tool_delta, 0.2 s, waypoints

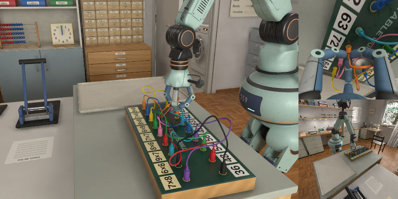R 100 361 826, 0 100 0, -97 0 -23, 8, tips 0 -12 132, 12 6 132, -9 6 132. Base. Camera 436, 0 37 93, 100 0 0

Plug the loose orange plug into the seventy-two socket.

R500500503500500500492t500507495i492495494m508496494 B500500500
